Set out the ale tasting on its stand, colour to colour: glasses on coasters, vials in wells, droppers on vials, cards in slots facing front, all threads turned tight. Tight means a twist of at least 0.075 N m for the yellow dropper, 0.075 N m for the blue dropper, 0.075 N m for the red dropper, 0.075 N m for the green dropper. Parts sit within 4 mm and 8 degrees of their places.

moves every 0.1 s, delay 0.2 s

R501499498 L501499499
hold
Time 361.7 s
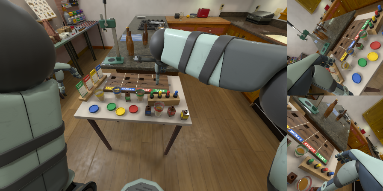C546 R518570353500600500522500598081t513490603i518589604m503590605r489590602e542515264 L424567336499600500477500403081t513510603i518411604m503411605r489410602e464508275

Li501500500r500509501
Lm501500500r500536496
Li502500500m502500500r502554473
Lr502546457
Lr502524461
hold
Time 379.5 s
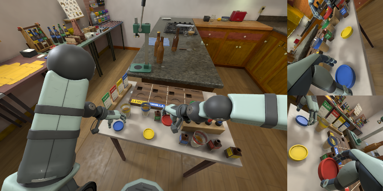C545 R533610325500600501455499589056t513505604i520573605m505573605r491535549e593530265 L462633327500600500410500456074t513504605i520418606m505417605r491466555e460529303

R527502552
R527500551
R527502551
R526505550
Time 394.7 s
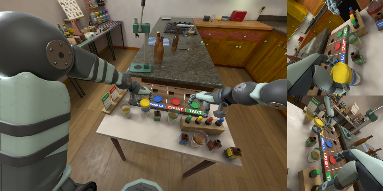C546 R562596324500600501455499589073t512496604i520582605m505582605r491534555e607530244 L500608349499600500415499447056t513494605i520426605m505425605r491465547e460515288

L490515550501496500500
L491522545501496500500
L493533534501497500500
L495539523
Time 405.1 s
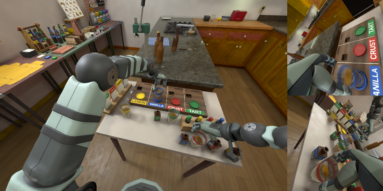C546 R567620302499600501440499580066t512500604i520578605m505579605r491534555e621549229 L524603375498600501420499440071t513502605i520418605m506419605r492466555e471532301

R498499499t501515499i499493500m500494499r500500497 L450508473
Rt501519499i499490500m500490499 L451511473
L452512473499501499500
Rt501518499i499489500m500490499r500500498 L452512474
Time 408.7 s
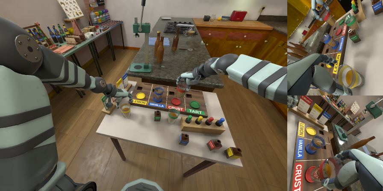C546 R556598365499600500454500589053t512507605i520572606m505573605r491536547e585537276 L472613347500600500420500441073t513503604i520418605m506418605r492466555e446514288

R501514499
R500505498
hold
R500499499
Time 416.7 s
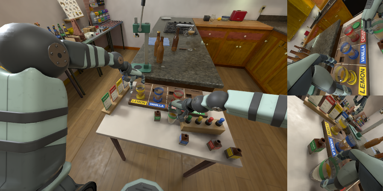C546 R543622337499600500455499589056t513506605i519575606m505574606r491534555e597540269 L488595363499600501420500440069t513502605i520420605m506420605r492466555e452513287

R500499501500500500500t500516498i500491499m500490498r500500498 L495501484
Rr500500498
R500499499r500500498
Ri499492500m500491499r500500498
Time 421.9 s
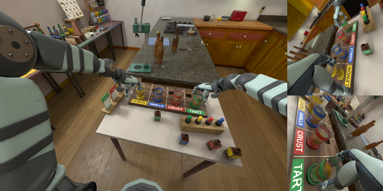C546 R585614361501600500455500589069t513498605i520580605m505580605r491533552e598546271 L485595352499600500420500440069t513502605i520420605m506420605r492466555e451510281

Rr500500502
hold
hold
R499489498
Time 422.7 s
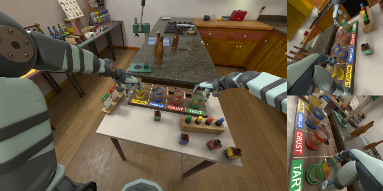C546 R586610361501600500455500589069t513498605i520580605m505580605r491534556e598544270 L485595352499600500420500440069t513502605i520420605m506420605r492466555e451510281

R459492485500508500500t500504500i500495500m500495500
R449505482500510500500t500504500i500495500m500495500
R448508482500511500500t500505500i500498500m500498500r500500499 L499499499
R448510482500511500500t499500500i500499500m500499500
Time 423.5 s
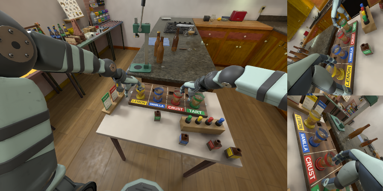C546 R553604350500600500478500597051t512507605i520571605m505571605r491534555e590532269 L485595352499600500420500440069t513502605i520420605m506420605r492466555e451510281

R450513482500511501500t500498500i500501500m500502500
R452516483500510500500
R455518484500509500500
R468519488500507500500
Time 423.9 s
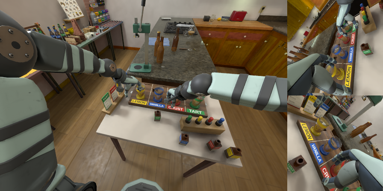C546 R532609343500600500492500600047t513509605i520569605m505570605r491534556e576530276 L485595352499600500420500440069t513502605i520420605m506420605r492466555e452510281

R483517493500504500500
R495511497
R500504498
hold
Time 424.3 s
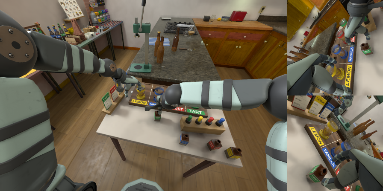C546 R521617339500600500501500600049t513508605i520570605m505571605r491534556e567532280 L485595352500600500420500440069t513502605i520420605m506420605r492466555e452510281

hold
hold
hold
R501499500
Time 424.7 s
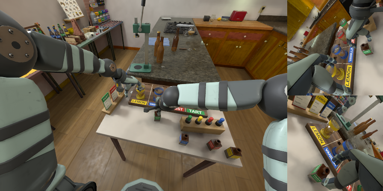C546 R520618339500600500501500600049t513508605i520570605m505571605r491534556e566532280 L485595352499600500420500440069t513502605i520420605m506420605r492466555e452510281

R502499500
hold
hold
hold
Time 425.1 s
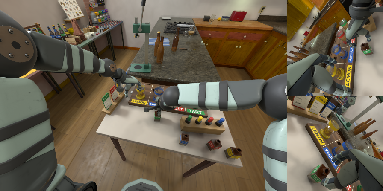C546 R521617339500600500501500600049t513508605i520570605m505571605r491534556e567532280 L485595352499600500420500440069t513502605i520420605m506420605r492466555e452510281

R500506498
R500514498
R500521499500501501500
R500525499t500501500i500498500m500498500
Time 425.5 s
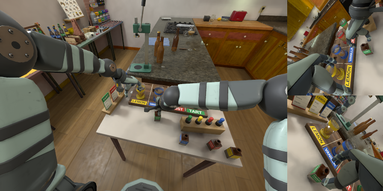C546 R521618339500600500501500600049t513508605i520570605m505571605r491534556e567533281 L485595352499600500420500440069t513502605i520420605m506420605r492466555e452510281

R500522499t500505500i500495500m500495500
R500515499t500508500i500491500m500491500
R500507498t500511500i500490500m500489500
Rt500503500i500498500m500498500r500500499
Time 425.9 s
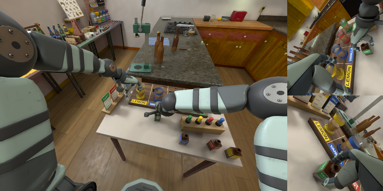C546 R520628339499600500502500600045t513510605i520567605m505568606r491534556e565539285 L485595352499600500420500440069t513502605i520420605m506420605r492466555e452510281

Rt501509498i500496499m500496498r500500498
Rt501517496i499493498m500494497
Rt502520495i499490498m500491497r500500497
Rt501518495
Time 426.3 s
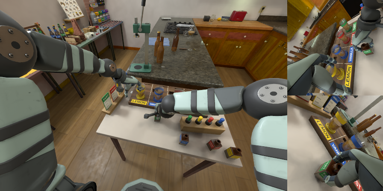C546 R520630339499600500502500600033t513516604i520562605m505562605r491534555e565539285 L485595352499600500420500440069t513502605i520420605m506420605r492466555e452510281

R501497499t501520495i499488498m500489497r500500498
R501488499r500500498e504498498
R501477500r500500498
R504462502
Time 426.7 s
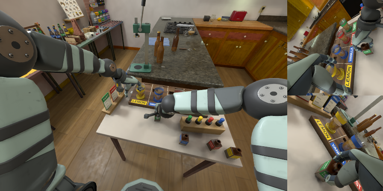C546 R521629339499600500502500600031t513518604i520561605m505562605r491534552e566538284 L485595352499600500420500440069t513502605i520420605m506420605r492466555e452510281

R508450504r500500498
R516446509501501500500
R524450515500503500500
R531457521500503500500r500501498
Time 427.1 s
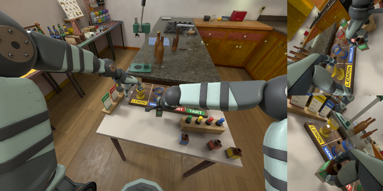C546 R523612341499600500502500600031t513517604i520561605m505561605r491534550e570529277 L485595352500600500420500440069t513502605i520420605m506420605r492466555e452510281

R537464526500504500500
R542473529500504500500
R544480530500504501500
R546485531500505501500r500501499
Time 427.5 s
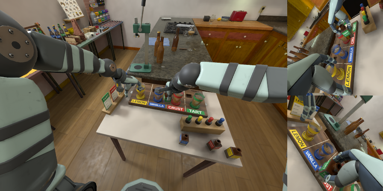C546 R536596351499600500507500600031t512517604i520561605m505561605r491535548e574526273 L485595352499600500420500440069t513502605i520420605m506420605r492466555e452510281

R547490532501505500500
R547496532501505500500
R547501532500504500500
R546509532500504500500
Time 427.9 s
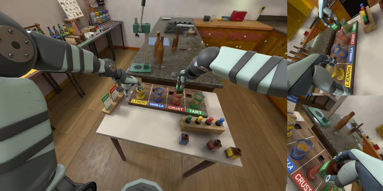C546 R556590364498600501513500599031t512517604i520561605m505561605r491536547e576530276 L485595352499600500420500440069t513502605i520420605m506420605r492466555e451510281

R544517531501504500500
R538528526501504500500
R531538521501504500500
R521547514
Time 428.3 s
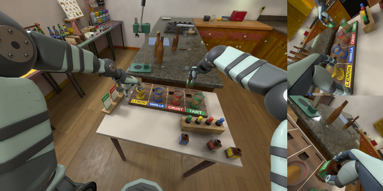C546 R575596378498600500519500598031t512517604i520561605m505561605r491536547e574542284 L485595352499600500420500440069t513502605i520420605m506420605r492466555e451510281

R513550507501502500500
R506542502
R502530499
R500515498
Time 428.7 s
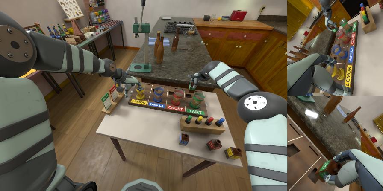C546 R583615383498600501522500597031t512517604i520561605m505561605r491536547e574556289 L485595351499600500420500440069t513502605i520420605m506420605r492466555e451510281

R499507498
R499501498t503521494
hold
hold
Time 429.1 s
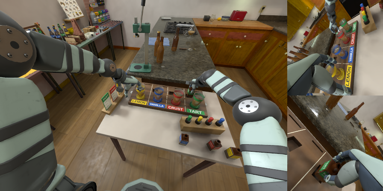C546 R583622384498600501523499597031t512517604i520561605m505561605r491536547e575558289 L485595351499600500420500440069t513502605i520420605m506420605r492466555e451510281

hold
hold
R499498497
hold
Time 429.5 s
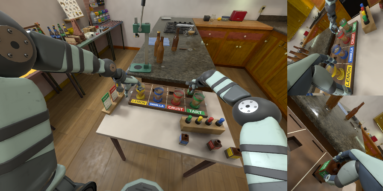C546 R583622384498600501523499597031t514517604i520561605m505561605r491536547e575558289 L485595351499600500420500440069t513502605i520420605m506420605r492466555e451510281

hold
hold
R500500497500500501500t501520495m500490498
R500501497501499501500
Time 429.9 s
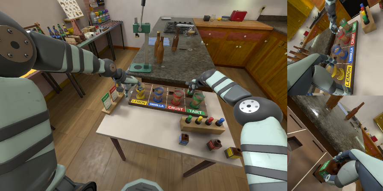C546 R583622383498600501523499597031t514517604i520561605m505561605r491536547e575558289 L485595351499600500420500440069t513502605i520420605m506420605r492466555e451510281

R500506498501499501500
R500511498
R500513498
R500511498
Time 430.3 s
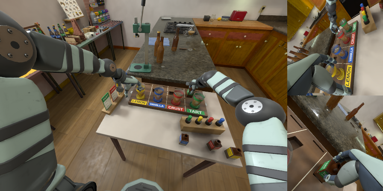C546 R583623383497600502522499598031t513517604i520561605m506561606r491536547e576559289 L485595351499600500420500440069t513502605i520420605m506420605r492466555e451510281

R500506498
hold
Rt501519495i499490497m499491497
hold
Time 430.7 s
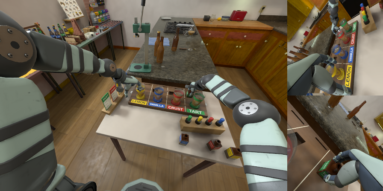C546 R583628383496600502522499598031t513517604i520561605m506561606r491536547e577560289 L485595351499600500420500440069t513502605i520420605m506420605r492466555e451510281

Rt500514497i499492498m499493498
R500500498t500505500i500497500m500498500
Rt500499500i500500501m501500500
R500500498i500501500m501501500
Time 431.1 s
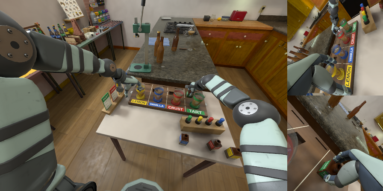C546 R583628383496600502522499598031t513517604i520561605m505561605r491536547e577561289 L485595351499600500420500440069t513502605i520420605m506420605r492466555e451510281

Ri500501500m501501500
R499501498t500500499i500501500m500501500
R499500498t500498500i500503500m500503500
Rt500494500i500506500m500507500r500499502
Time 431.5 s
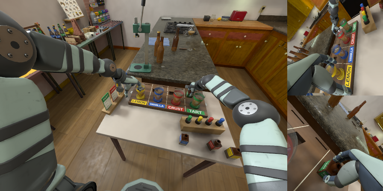C546 R583628383496600502522499598035t513515605i520563606m506563606r491536547e577561289 L485595351499600500420500440069t513502605i520420605m506420605r492466555e451510281

R500499498r500498505
Rt500497500i500503500m500503500r500498506
R500497498r500499505
R500488498r500500504
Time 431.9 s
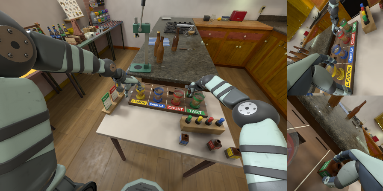C546 R583628383496600502522499598046t513510604i520568606m506569606r491534550e577561289 L485595351499600500420500440069t513502605i520420605m506420605r492466555e451510281

R500476498r500500503e498494499
R499460497t499500500
R495451493
R483453481500500499500
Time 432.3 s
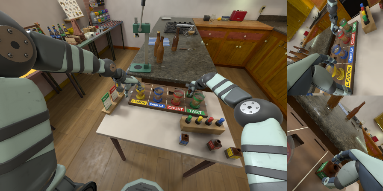C546 R583621383496600502522499598046t513510604i520568606m506568606r491534555e577556288 L485595351499600500420500440069t513502605i520420605m506420605r492466555e451510281

R472462469499500499500
R466468462499500498500
R466472462
R472478469499500499500e503478485
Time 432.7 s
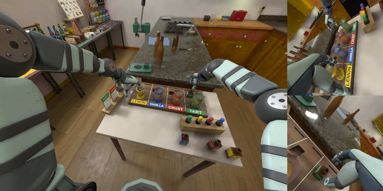C546 R577605377497600502522499598046t512510604i520568606m506568606r491534555e579543283 L485595351499600500420500440069t513502605i520420605m506420605r492466555e451510281

R481485478499500499500e501488492
R490492489
hold
hold
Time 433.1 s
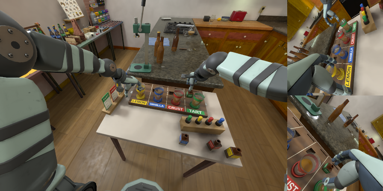C546 R565596364500600501522499598046t512510604i520568606m506568606r491534555e581532275 L485595352499600500420500440069t513502605i520420605m506420605r492466555e452510282

hold
hold
hold
hold
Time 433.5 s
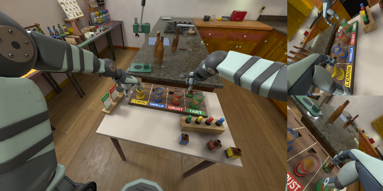C546 R564596364499600501522499598046t512510604i520568606m506568606r491534555e581532275 L485595352499600500420500440069t513502605i520420605m506420605r492466555e451510281

R500500499
hold
hold
hold
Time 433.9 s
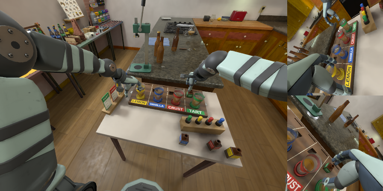C546 R564596364499600501522499598046t512510604i520568606m506568606r491534555e581532275 L485595352499600500420500440069t513502605i520420605m506420605r492466555e451510281

R499497499 L500497499
R499490499e498493502 L500490499e500493503
R500482499e498484502 L500482499e500484503
R500475498e498478502 L500475498e500478502
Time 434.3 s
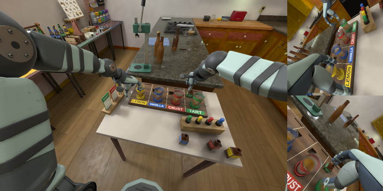C546 R564595364499600501522500598046t512510604i520568606m506568606r491534555e581531275 L485595352499600500420500440069t513502605i520420605m506420605r492466555e451509281

R500473498e497478501 L500473498e500478501
R500474499e497479502 L500474499e500479501
R500478499e498481502 L500478499e501481503
R500486499e500484503 L500486499e501483506
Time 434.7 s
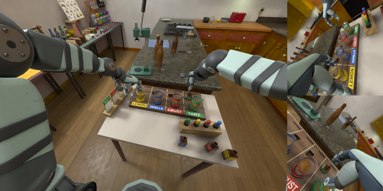C546 R564594364499600501522499598046t512510604i520568606m506568606r491534555e580530275 L485593352499600500420500440069t513502605i520420605m506420605r492466555e451508280

Re500492503 L499494499e501491506
hold
hold
hold
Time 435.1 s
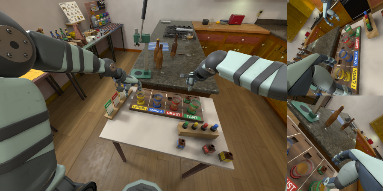C546 R564596364499600501522499598046t512510604i520568606m506568606r491534555e581532275 L485595352499600500420500440069t513502605i520420605m506420605r492466555e451510281

hold
B501500498
B505500489
R500499499 B513499474
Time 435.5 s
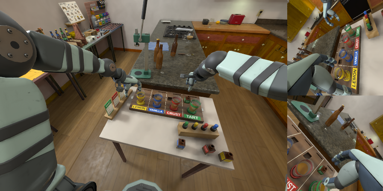C546 R564596364499600501522499598046t512510604i520568606m506568606r491534555e581532275 L485595352499600500420500440069t513502605i520420605m506420605r492466555e452510281

B521497457
B528496444
B532496434
B535495429
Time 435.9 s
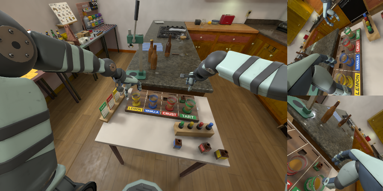C545 R565595365500600501522499598046t512510604i520568606m506568606r491534555e583533276 L486595352500600500420500440069t513502605i520420605m506420605r492466555e455510285

B535495429
B533495433
B529496440
B523497452
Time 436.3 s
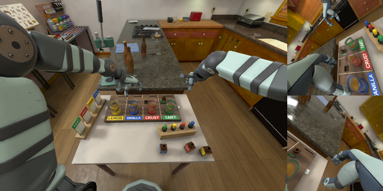C546 R564596364499600501522500598046t512510604i520568606m506568606r491534555e582532274 L485595351499600500420500440069t513502605i520420605m506420605r492466555e453509283

B515498468
B507499485
hold
hold
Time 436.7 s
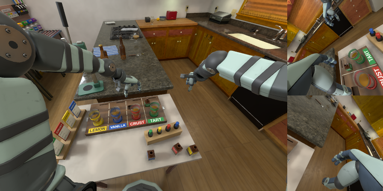C546 R564596363499600500522500598046t512510604i520568606m506568606r491534555e580532273 L485595351499600500420499440069t513502605i520420605m506420605r492466555e450509279

hold
hold
hold
hold
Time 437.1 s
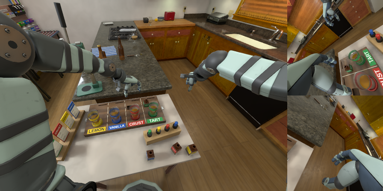C545 R564595364500600501522499598046t512510604i520568606m506568606r491534555e581532276 L485595352500600500420500440069t513502605i520420605m506420605r492466555e452510282

hold
hold
hold
hold
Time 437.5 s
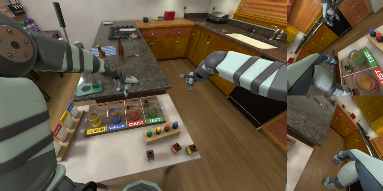C546 R564596364499600501522500598046t512510604i520568606m506568606r491534555e580532275 L485595351499600500420500440069t513502605i520420605m506420605r492466555e451510281

L502503494500505500500t500498500i500503500m500503500
L505507486500512500500t500494500i500506500m500505500
L508512477500521500500t500491500
L510515469500528500500t499496500i500506500m500505500
